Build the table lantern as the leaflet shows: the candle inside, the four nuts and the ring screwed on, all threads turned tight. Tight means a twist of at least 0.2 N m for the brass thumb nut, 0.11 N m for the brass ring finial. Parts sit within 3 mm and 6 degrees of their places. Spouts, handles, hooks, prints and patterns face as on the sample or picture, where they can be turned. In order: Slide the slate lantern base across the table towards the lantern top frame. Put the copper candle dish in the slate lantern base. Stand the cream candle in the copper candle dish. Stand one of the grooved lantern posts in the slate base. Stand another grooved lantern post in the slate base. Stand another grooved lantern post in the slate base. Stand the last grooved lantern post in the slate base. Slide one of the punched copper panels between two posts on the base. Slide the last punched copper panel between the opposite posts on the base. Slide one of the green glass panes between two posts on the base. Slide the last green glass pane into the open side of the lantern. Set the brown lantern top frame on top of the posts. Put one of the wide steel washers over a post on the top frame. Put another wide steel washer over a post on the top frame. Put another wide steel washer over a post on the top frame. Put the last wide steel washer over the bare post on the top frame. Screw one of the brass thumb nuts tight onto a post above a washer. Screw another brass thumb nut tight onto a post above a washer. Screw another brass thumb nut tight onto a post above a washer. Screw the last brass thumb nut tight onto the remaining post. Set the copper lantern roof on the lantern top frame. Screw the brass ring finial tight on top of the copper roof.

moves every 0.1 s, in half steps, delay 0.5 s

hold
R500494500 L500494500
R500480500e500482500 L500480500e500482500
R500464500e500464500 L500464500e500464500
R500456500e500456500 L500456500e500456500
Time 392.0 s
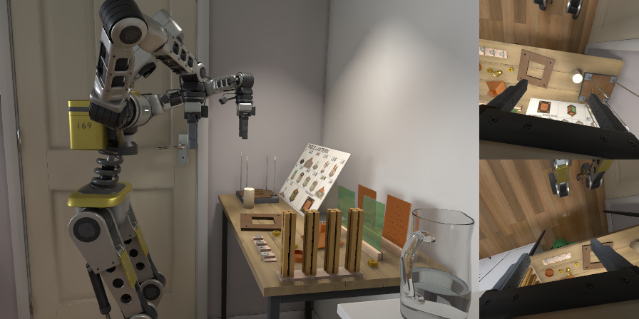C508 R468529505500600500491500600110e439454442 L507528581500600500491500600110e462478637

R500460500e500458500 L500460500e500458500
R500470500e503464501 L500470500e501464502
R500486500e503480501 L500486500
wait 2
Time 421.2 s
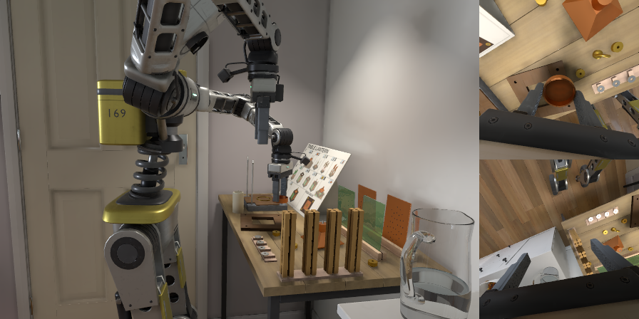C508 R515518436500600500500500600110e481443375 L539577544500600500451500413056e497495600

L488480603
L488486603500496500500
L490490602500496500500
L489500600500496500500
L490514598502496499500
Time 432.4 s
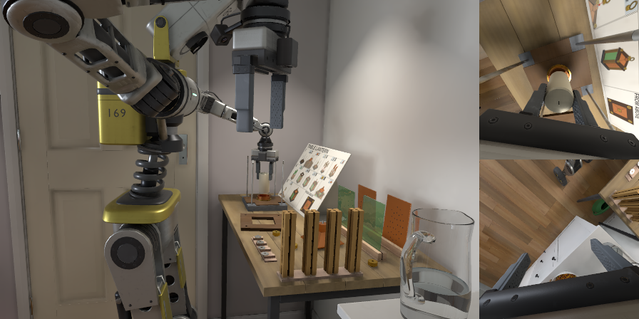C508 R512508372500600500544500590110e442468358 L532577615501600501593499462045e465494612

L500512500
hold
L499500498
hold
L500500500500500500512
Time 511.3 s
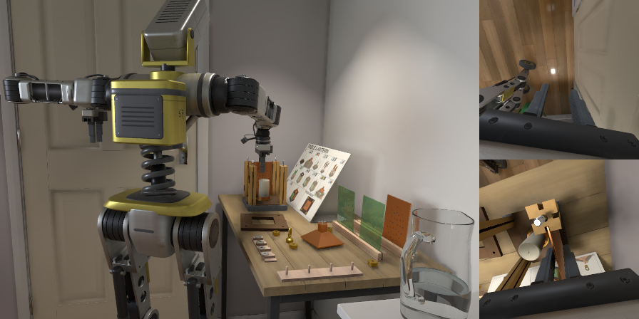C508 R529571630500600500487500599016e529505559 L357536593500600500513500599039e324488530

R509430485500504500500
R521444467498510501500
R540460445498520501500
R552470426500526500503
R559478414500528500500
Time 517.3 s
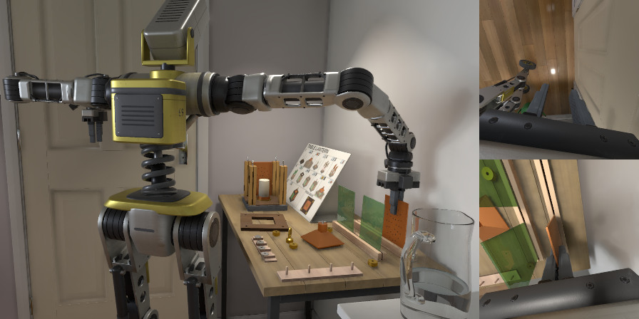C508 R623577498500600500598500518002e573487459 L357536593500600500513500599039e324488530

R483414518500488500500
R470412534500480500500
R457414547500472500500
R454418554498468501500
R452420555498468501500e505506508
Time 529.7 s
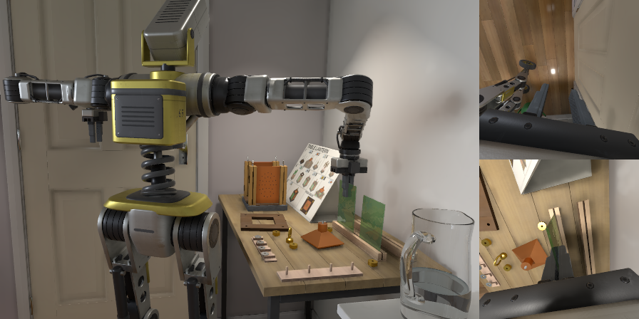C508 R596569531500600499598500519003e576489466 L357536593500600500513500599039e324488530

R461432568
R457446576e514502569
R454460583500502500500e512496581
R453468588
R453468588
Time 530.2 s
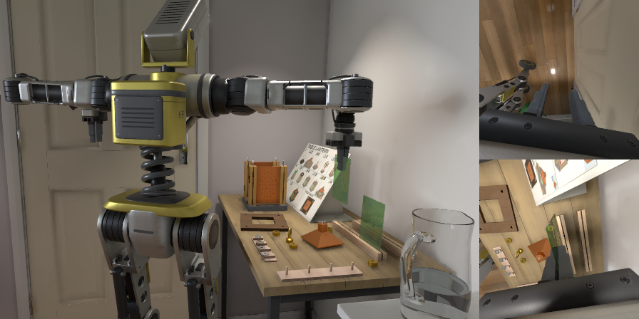C508 R591549539500600500598500518003e576490468 L357536593500600500513500599039e324489530

R451470587
R451470587500502500500
R450470588e481486596
R450470588
R451468587
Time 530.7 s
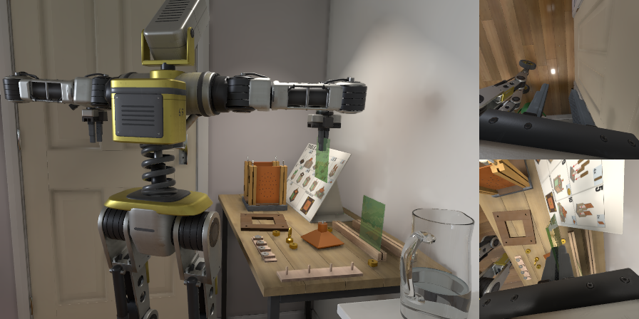C508 R579536562500600499599500517003e579491488 L357536593500600500513500599039e324487530

R451468587502502499500
R451470587
R451472587
R454478583
R458488575
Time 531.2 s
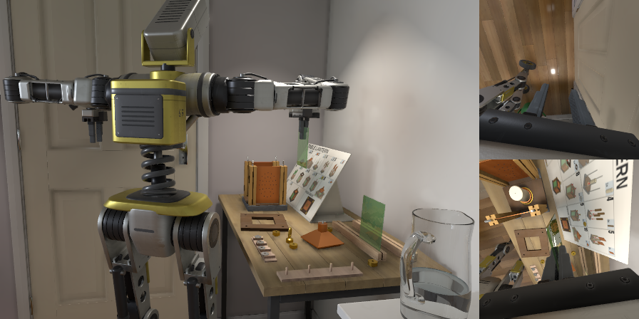C508 R564526588500600499599501516003e573488519 L357536593500600500513500599039e324488530

R469510556
R481528536
R492534517
R499528506500502500500
R500514500
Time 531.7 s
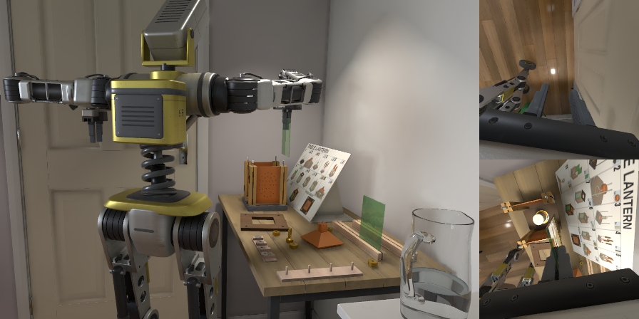C508 R551520610500600499599500515003e561483538 L357536593500600500513500599039e324488530

hold
hold
hold
hold
R500508500
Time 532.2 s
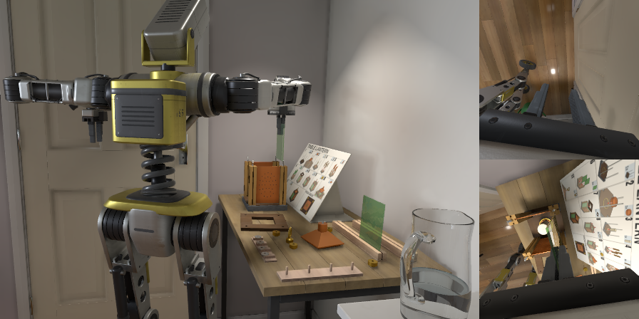C508 R548527616500600499599500514003e553485546 L357536593500600500513500599039e324488530

R500514500
R500516500
R500516500
R500514500
R500512500
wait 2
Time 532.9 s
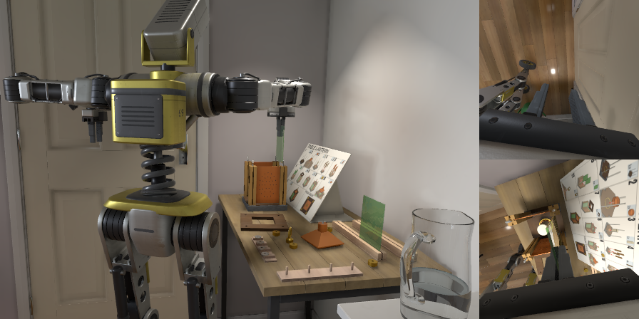C508 R548529616500600499599500514003e553486546 L357536593500600500513500599039e324488530

hold
hold
hold
R502498499
hold
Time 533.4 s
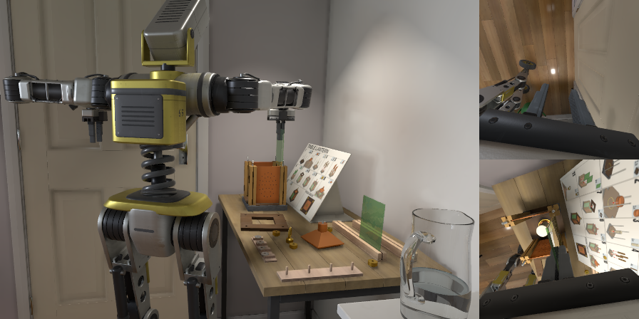C508 R548532617500600499599500514003e554488546 L357536593500600500513500599039e324488530

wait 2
R499510498
R499522498
R500540500
R500556500
R500566500
R500566500
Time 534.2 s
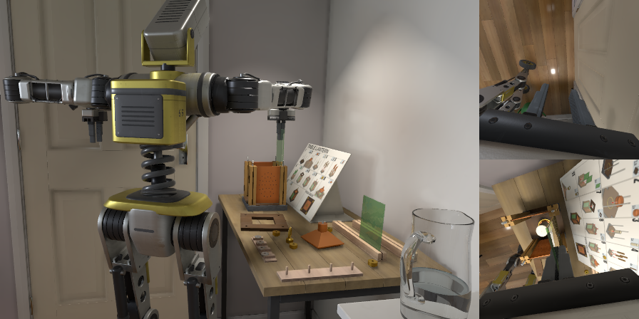C508 R548532616500600499599500514003e554488546 L357536593500600500513500599039e324488530

R500566500
R500566500
R500568500
R499566498
R499554498
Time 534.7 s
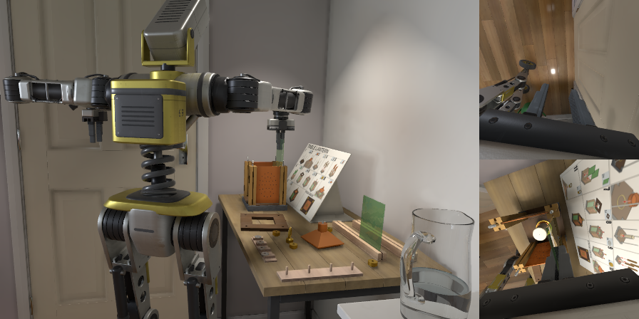C508 R548547616500600499599500514003e555495545 L357536593500600500513500599039e324488530

R500540500
R500526500
R500516500
R500508500
hold
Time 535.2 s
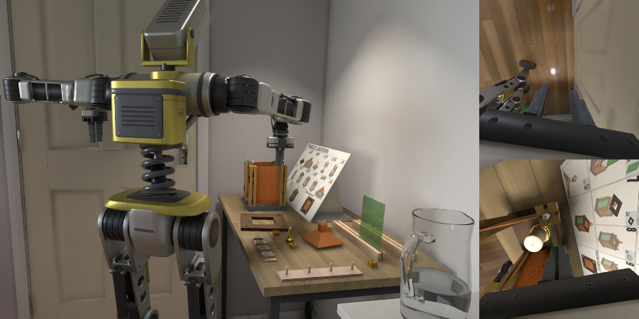C508 R548565616500600499599500514003e553504545 L357536593500600500513500599039e324488530

hold
hold
R500500500500500500513
hold
hold
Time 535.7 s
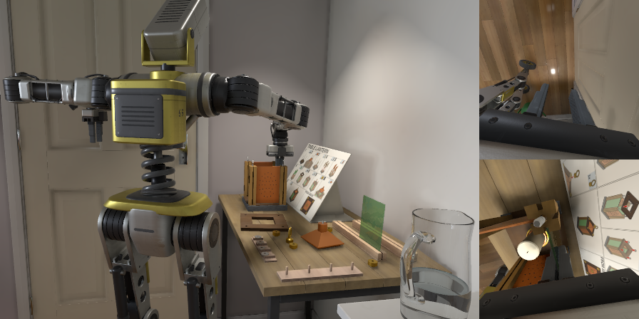C508 R548571616500600499599500514003e552505545 L357536593500600500513500599039e324488530

hold
hold
hold
hold
R500498500
R500488500
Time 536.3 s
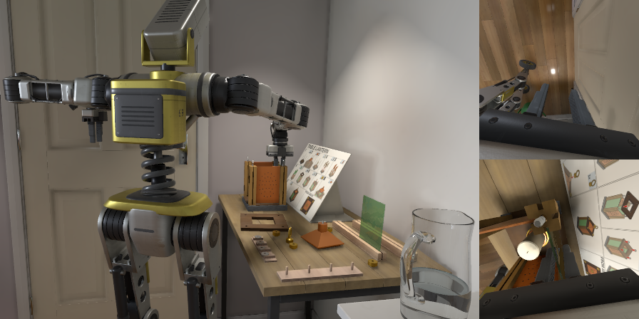C508 R548571616500600499599500514016e552505545 L357536593500600500513500599039e324488530

R500474500
R500450500
R501430497
R507424486
R516432466500498500503
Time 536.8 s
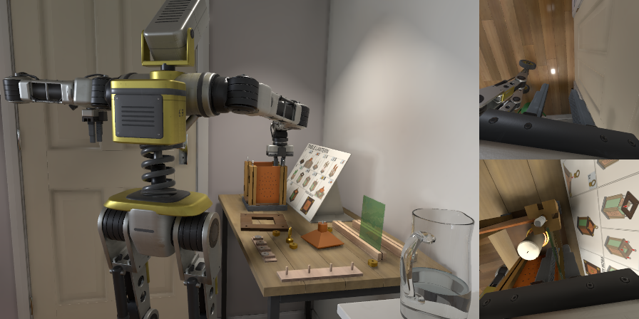C508 R548570616500600499599500514016e552505545 L357536593500600500513500599039e324488530

R528448441
R536464419
R541480409
R543496405
R544508402
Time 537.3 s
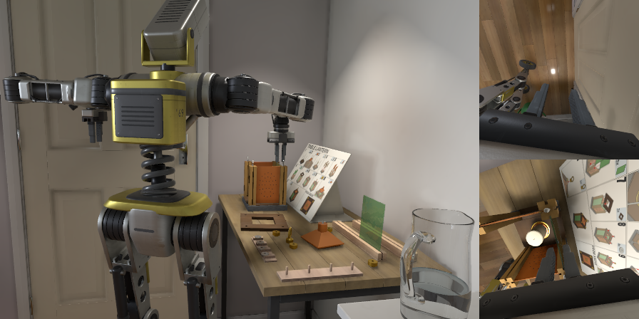C508 R549554614500600500599500514016e556499543 L357536593500600500513500599039e324488530

R544512402498498501504
R544512402
R544512402
R542512403
R543512405
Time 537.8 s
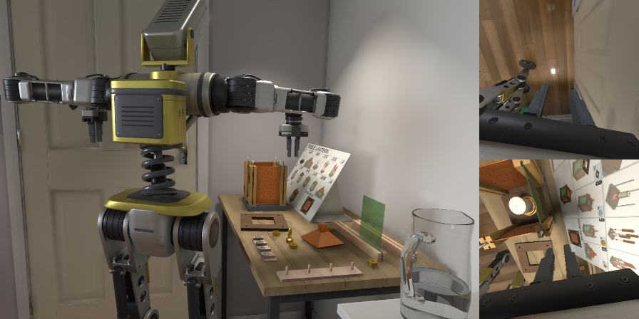C508 R561548588501600500599499515019e574496517 L357536593500600500513500599039e324488530

R545512404500498500500
R544514402500498500504
R542514403
R543512405
R543512405e475482418
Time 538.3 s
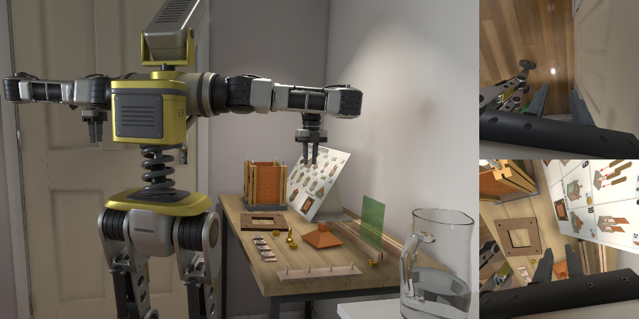C508 R573551561500600500599500516023e579494489 L357536593500600500513500599039e324488530

R544512402498498501500e469486420
R544512402
R543512405500500500504
R543512405500500500500
R543512405
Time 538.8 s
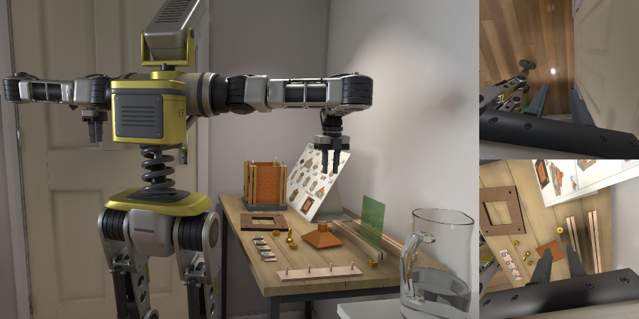C508 R585555534500600500599500517027e574488463 L357536593500600500513500599039e324488530

R540510412
R535510425500498500500e475498469
R523508447
R514504470
R507500486
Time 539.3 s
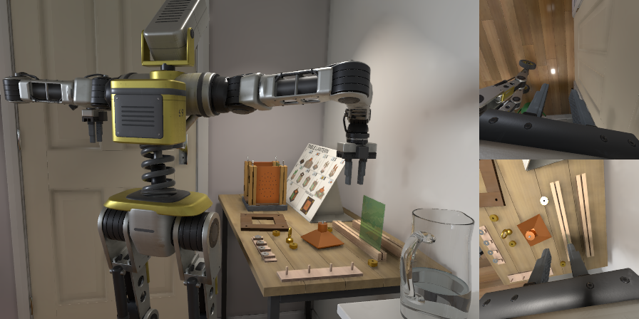C508 R597558507500600500598500518031e565483446 L357536593500600500513500599039e324488530

R502500496
hold
hold
hold
hold
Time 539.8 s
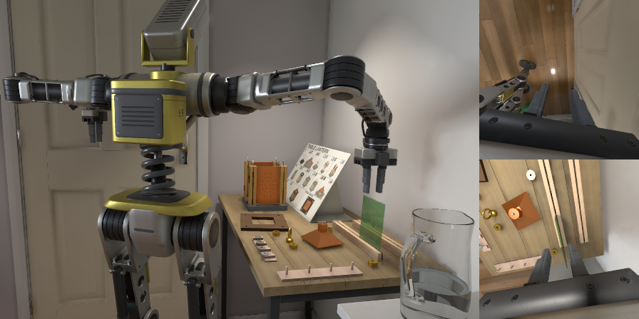C508 R603560494500600500598500519031e560482440 L357536593500600500513500599039e324488530

hold
R501500502
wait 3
R498510501
R497522499
R499538498
R499550498
R498552501
R498550501
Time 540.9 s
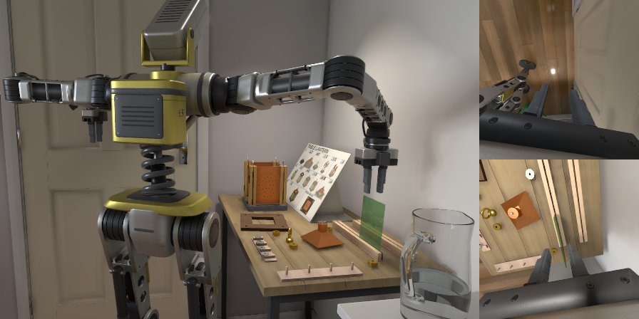C508 R603561494500600500598500519031e561483441 L357536593500600500513500599039e324488530

R500538500
R500526500e506510506
R502512499
hold
R500500500
